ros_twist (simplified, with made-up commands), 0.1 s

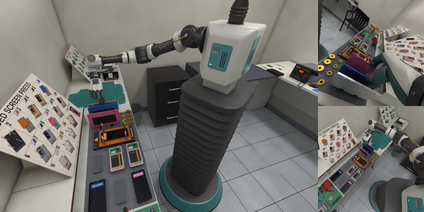R 388 -534 164, 10 18 -98, 49 85 21, 13, tips 15 33 125, 24 61 125, 6 61 125, -10 40 66, -22 39 60. Base. Camera 727 228 702, -61 -52 -60, -67 74 3

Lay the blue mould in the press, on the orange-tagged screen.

twist: {linear: {x: -0.001, y: -0.009, z: -0.005}, angular: {x: 0.00, y: 0.00, z: 0.00}}
gripper: {position: 0.013}
thumb: {thumb_x: 0.000, thumb_y: 0.000, thumb_z: 0.000}
index: {index_x: 0.000, index_y: 0.000, index_z: 0.000}
middle: {middle_x: 0.000, middle_y: 0.000, middle_z: 0.000}
ring: {ring_x: 0.000, ring_y: 0.000, ring_z: 0.000}
little: {little_x: 0.000, little_y: 0.000, little_z: 0.000}
cmd_vel: {linear: {x: 0.000, y: 0.000}, angular: {z: 0.00}}
